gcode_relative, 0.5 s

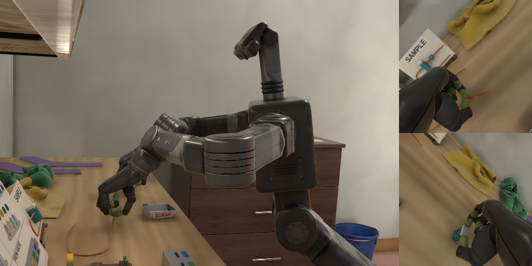R 477 -1 30, 5 3 -100, 88 47 5, 9, tips 17 30 106, 18 63 108, 7 45 63, -10 43 56, -22 41 51. L 444 295 26, 0 1 -100, -99 -15 0, 0, tips 17 -39 107, 19 -52 108, 7 -45 64, -10 -42 57, -22 -41 52. Camera 136 1399 390, 9 -99 -12, -99 -10 5

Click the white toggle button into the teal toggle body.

T1 G91 G1 X0.4 Y-0.3 Z11.7 A0.0 B0.0 C0.0 S0.0
T2 G91 G1 X0.7 Y0.4 Z-0.5 A0.0 B0.0 C0.0 S0.1
